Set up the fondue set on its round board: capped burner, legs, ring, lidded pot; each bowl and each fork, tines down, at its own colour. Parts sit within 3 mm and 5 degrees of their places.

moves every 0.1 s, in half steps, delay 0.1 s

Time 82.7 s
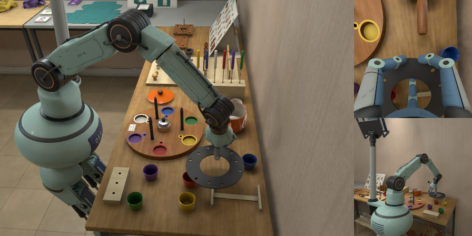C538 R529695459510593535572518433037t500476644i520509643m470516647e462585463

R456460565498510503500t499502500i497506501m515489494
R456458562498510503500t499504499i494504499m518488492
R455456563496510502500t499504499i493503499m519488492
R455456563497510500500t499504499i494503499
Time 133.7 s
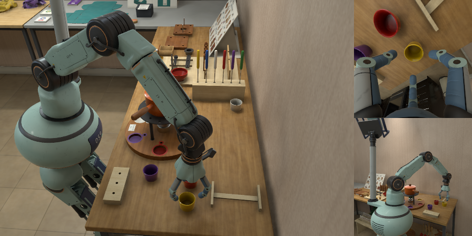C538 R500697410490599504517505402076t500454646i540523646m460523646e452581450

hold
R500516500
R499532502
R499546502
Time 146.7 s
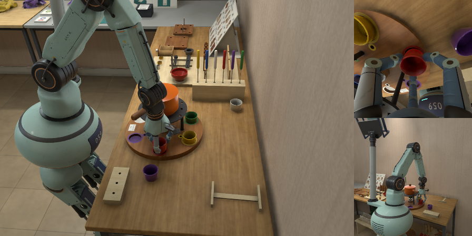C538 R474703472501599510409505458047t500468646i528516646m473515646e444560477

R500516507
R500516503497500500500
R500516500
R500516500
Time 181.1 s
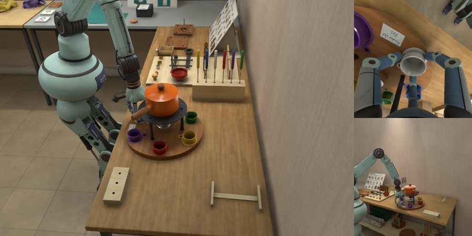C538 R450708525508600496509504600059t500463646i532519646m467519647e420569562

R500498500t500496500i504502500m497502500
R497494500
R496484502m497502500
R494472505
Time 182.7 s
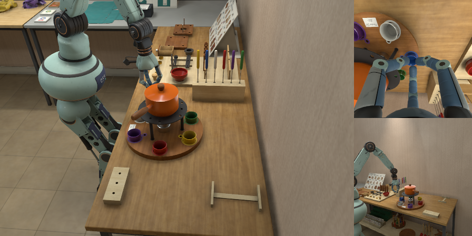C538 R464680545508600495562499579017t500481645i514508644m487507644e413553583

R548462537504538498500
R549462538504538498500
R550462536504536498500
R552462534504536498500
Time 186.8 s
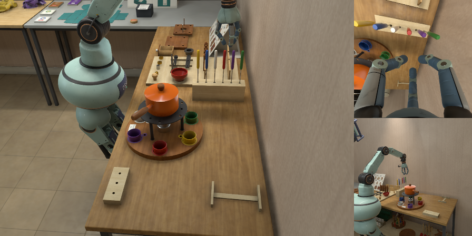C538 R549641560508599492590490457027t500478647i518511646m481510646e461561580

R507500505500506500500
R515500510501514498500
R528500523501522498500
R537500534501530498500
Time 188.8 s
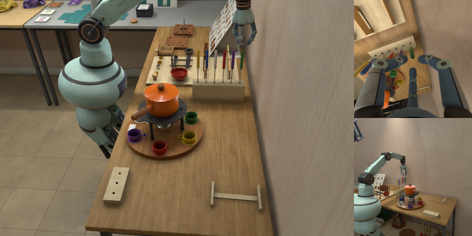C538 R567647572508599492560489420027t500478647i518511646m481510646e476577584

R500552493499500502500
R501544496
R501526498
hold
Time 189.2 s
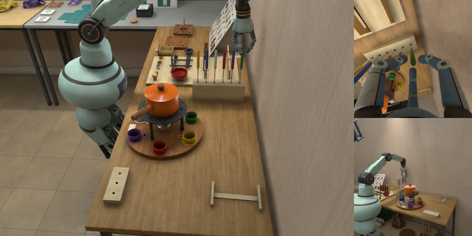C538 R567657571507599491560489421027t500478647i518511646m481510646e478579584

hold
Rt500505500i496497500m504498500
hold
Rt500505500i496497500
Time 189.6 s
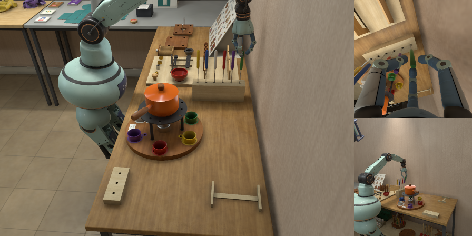C538 R567658571507599491560489421023t500481647i517510647m483510646e478580584

Rt500505500i496498500m504498500
Rt500505500i496498500m504498500
Rt500505500i496498500
Rt500505500i496497500m504498500
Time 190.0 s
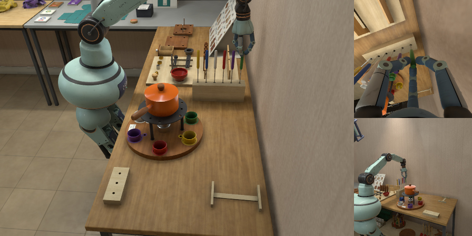C538 R567658571507599491560489421012t500487647i512507647m487507646e478580584

Rt500501500i499500500m504498500
Rt500508495i489494493m510494494
Rt500517489i478487484m521488485
Rt500521487i474485480m524486481
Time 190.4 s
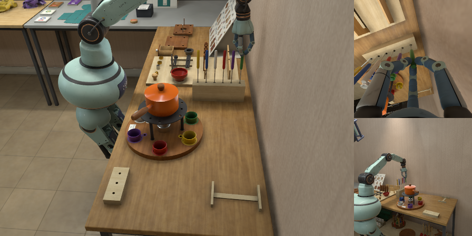C538 R567658571507599491560489421008t500489646i511506646m489506646e478580584

Rt500519489i476486482
Rm523487483
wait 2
R499480502
R499458502
R499436502
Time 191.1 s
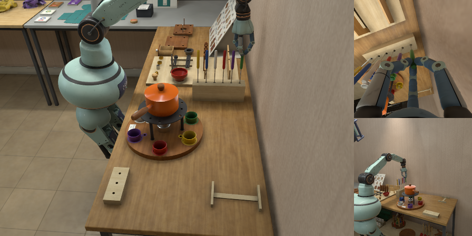C538 R567655571507599491560489421006t500490646i510506646m490506646e477579584

R500424503
R499418504
R499418504
R500422503
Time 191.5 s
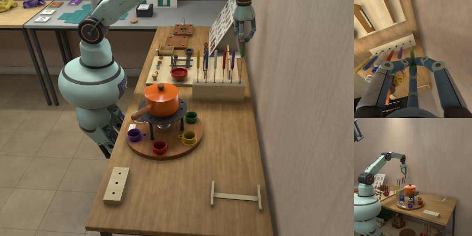C538 R567641571507599491560489421006t500490646i510506646m490506646e476577584

R496428499t500520488i475485481m524486482
R477454481500504500500t500522486i472484478m526484479
R454478462501510498500
R434492445503514500500
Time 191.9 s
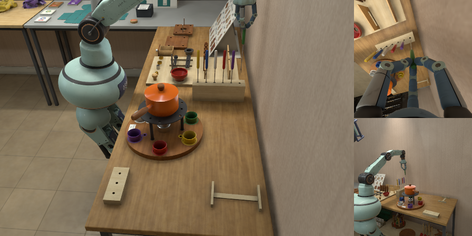C538 R565627570507599491559489420006t500490646i510506646m490506646e475575584

R422496437503514500500i473484478
R421498436503516500500
R421498436503516500500
R421498436500514500500
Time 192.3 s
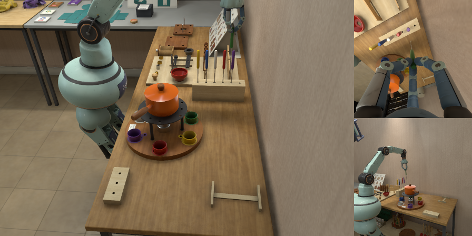C538 R549626557507599492549490414006t500490646i510506646m490506646e460560579

R419498437500514500500
R418498439502516501500
R419498437502516501500
R419498435502516501500
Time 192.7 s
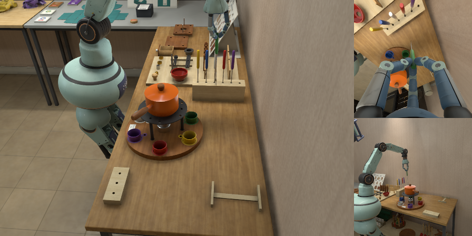C538 R532626544507599493539491409006t500490646i510506646m490506646e446551577

R419498435503516500500
R418498436503516500500
R421498436500514500500
R425500439500514500500
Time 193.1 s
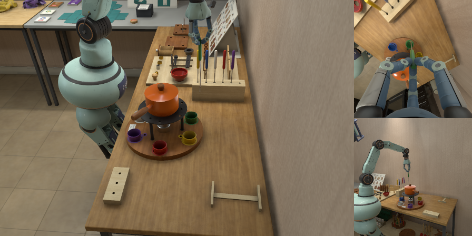C538 R514625530507600494528492404006t500490646i510506646m490506646e435546575

R430502443502514501500
R447504457502510501500
R464506472500508500500
R482504487499504502500i473483478m527485478
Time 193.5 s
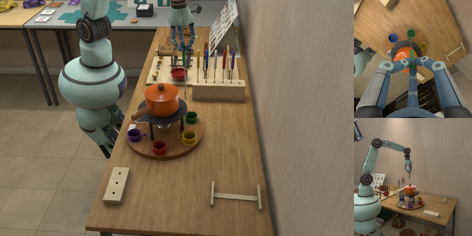C538 R499626518507600495519494402006t500490646i510506646m490506646e429544575

hold
hold
hold
R502504501
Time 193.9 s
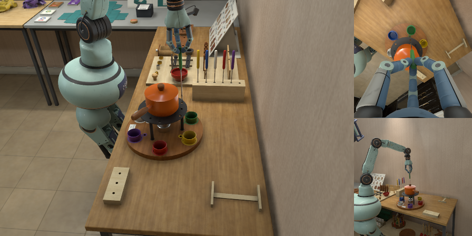C538 R497626516506600494517493402006t500490646i510506646m490506645e428544574

R499508502
R499508502
R500506500
R500510500
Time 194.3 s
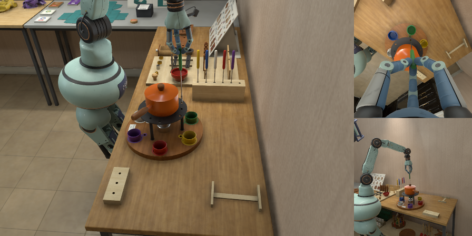C538 R496628517506600494517493402006t500490646i510506646m490506645e428544574

R500514500
R500510500
R500510500
hold
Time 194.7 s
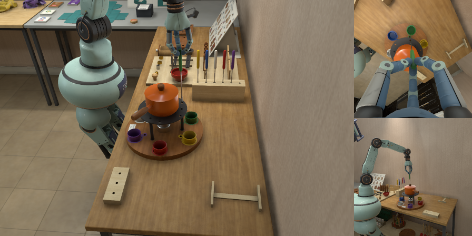C538 R496629517506600494517493402006t500490645i510506646m490506645e429544574

hold
R500500500
R500492500
R500492500
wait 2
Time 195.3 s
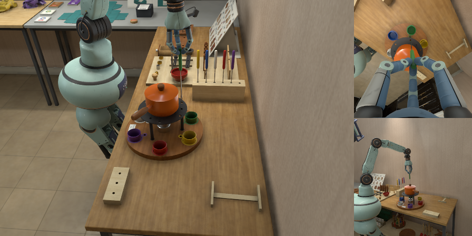C538 R496628517506600494517493402006t500490646i510506646m490506645e428544574

hold
R503500502
R505500503
R503502502
R502504501
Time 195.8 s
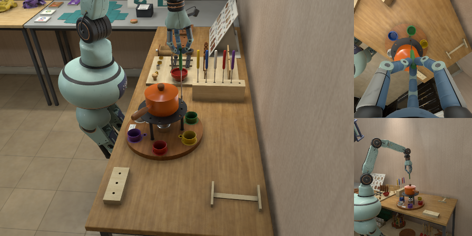C538 R497627517506600494517493402006t500490646i510506646m490506645e428544575

R500510500
R500514500
R500510500
R500504500
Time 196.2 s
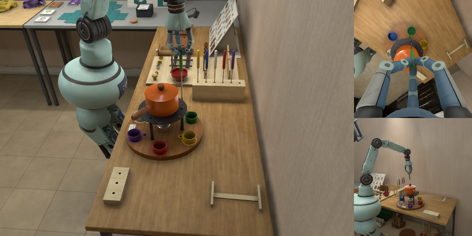C538 R497629517506600494517493402006t500490646i510506646m490506645e429544574

hold
hold
R499514494503500500500
R500530490
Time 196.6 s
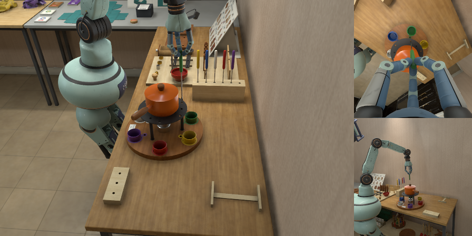C538 R497630517506600494517493402006t500490646i510506646m490506645e429544574

R500540490503500500500
R499544494503500500500
R500550497
R501554498
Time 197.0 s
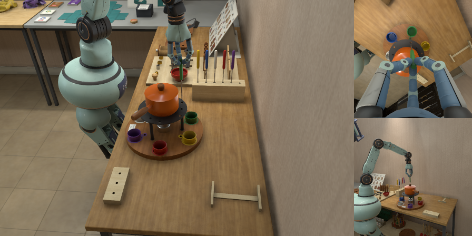C538 R497639516506600497517496402006t500490646i510506646m490506645e432546571

R500554500
R500552500
R500544500
R500534500
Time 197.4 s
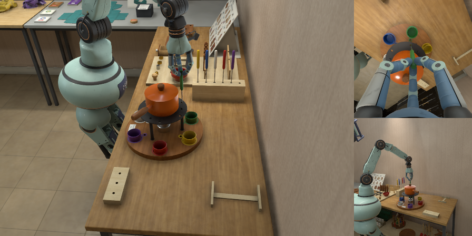C538 R497651515506600497517496402006t500490646i510506646m490506645e435548568

R500520500
hold
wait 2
R496500502
hold
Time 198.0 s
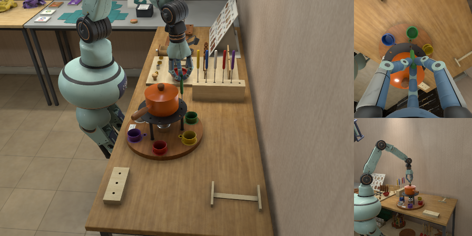C538 R497654515506600497517496402006t500490646i510506646m490506645e437549567

R496502502
R497504500
R500510500t501521487i472484478m526484479
R500514500
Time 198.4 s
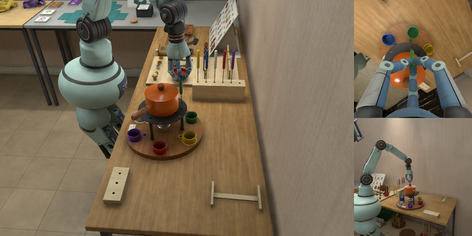C538 R496655516506600497517496402006t500490646i510506646m490506645e436548567

R500510500
R500504500
hold
hold
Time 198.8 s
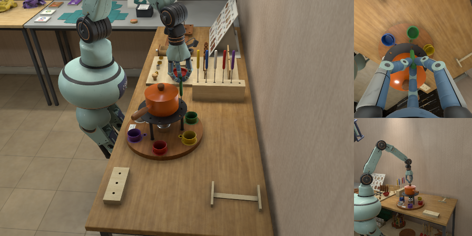C538 R496657516506600497517496402006t500490646i510506646m490506645e437549567

R502508497502500501500
R505514496
R504510498502500501500
Rt501516491i479487485m520488486
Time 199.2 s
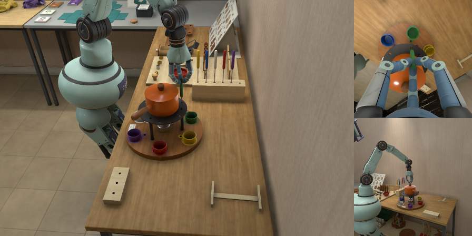C538 R497659515506600497517496402006t500490646i510506646m490506645e438550566

Rt500506497i492495496m507495496
Rt500499500i501500500m499500500
R500504500t500497500i503502500m498501500
Rt500495500i504502500m496502500
Rt500493500i505503500m495503500
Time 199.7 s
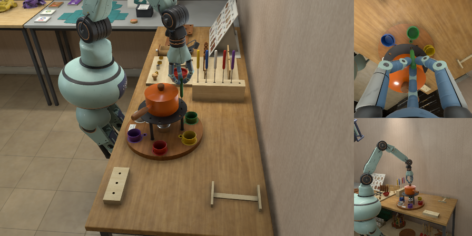C538 R497659515506600498517497402011t500487646i512507646m488507646e438550566

hold
Rm498502501
R500498500t500498501i503502501m498502501
R500494500
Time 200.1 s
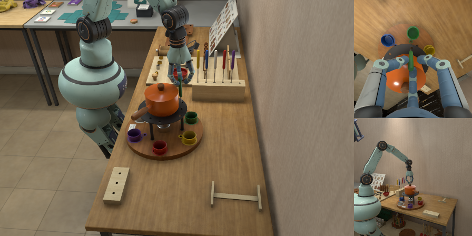C538 R497659515506600498517497402022t500481646i517509646m483510646e439550565

R500488500i501501500
R498474499t500499500
R500460503500498500500
R503462520499490502500
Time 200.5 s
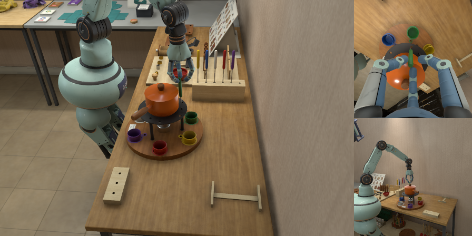C538 R497655515506600498517497402025t500479647i518510646m482510647e437549566

R508470540498482503500
R515478562498474503500
R521484577496468502500
R528494581498464503500
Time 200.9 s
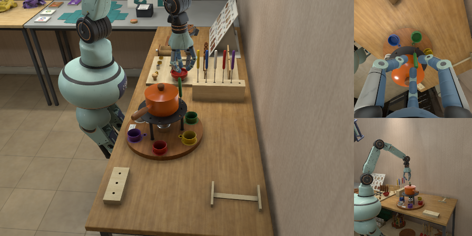C538 R499649525504600496533495406026t500479647i518510646m482510647e434547572

R533502580498464503500
R536506580497464505500
R535506582497464505500
R531502584499464504500
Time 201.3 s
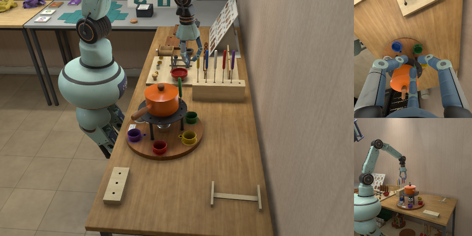C538 R506649543502600494557494418026t500479647i518510646m482510647e435546578

R528496584499464504500t500499500i501500500m499500500
R527492583499466504500
R527492583499466504500
R525494579499466504500
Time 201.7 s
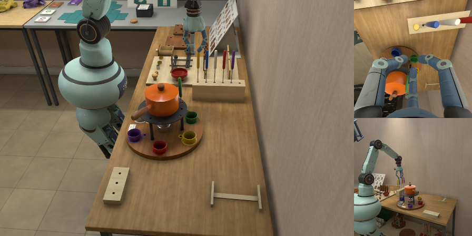C538 R512648561500600493577495436027t500478647i518511646m482510647e437546583

R522496572499468504500
R516498556499476502500
R510500537500486500500
R504502518502492501500
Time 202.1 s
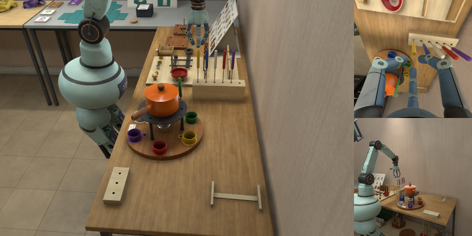C538 R517647575500600491589496454027t500478647i519511646m482510647e439547587

hold
hold
hold
R501522496
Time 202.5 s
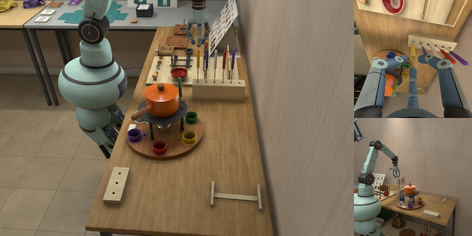C538 R517647576499600492590497456027t500478647i519511646m482510647e440547587

R503546492
R503552492
R501544496
R498526499
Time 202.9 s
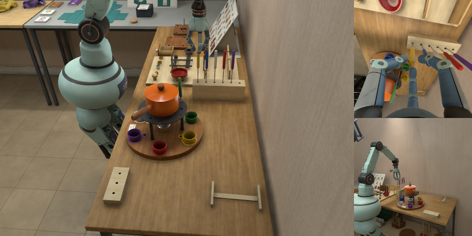C538 R517656575499600492590497456027t500478647i519511646m482510647e443549587

hold
hold
R500500500t500506500i496498500m504498500
hold
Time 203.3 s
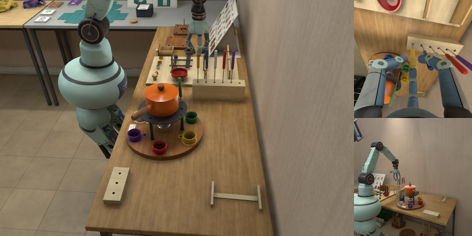C538 R517658575499600492590497456025t500479647i518510646m482510647e445549587

Rt500506500i496498500m504498500
Rt500506500i496498500m505497500
Rt500506500i496498500
Rt500506500i496498500m505497500
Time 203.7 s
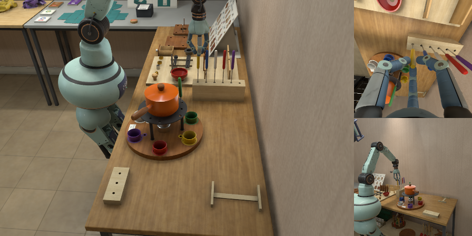C538 R517658575499600492590497456014t500487647i514508647m487508647e445549587

Rt500506500i496497500m505497500
Rt500505497i494496497m506496496
Rt500513492i483490489m517490488
Rt500521485i473484479m527485478
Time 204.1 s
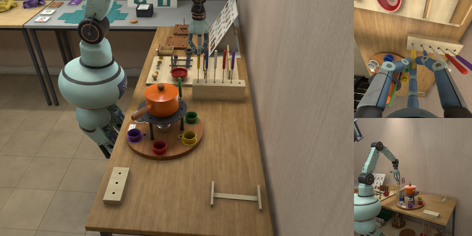C538 R517658575499600492590497456008t500490647i512507647m489506647e444549587

Rt500523485i472484477m529484477
hold
Rm528485478
Rt500521486
hold
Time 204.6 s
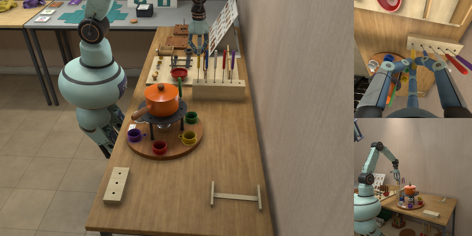C538 R517658575499600492590497456006t500491646i511506646m490505646e445549587

R500496500
R500478500
R499458502
R500436503
R500422503502500501500
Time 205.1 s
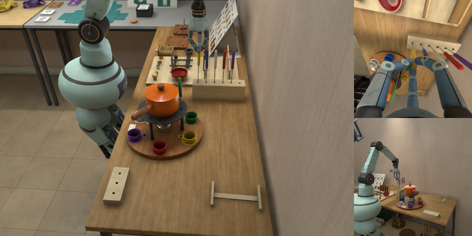C538 R517654575499600492590497456006t500491646i511506646m490505646e442548587

R500416503
R499416502
R497424500500502500500m529486478
R497430493500508500500
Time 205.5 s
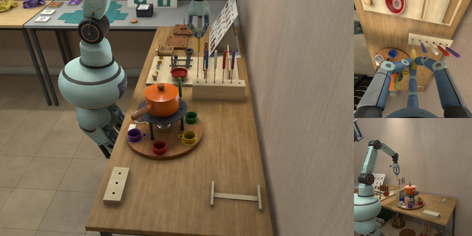C538 R517636576499600493590498456006t500491646i511506646m490505646e436545587

R494460474500518500500
R490488451501528498500
R488502437501534498500
R488502435500536497500
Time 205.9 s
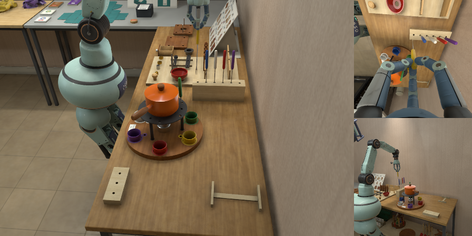C538 R516627570499600494583497445006t500492646i511506646m490505646e433544586

R488502435500538497500
R489498436501538498500
R489496436500536500500
R492496435498536499500
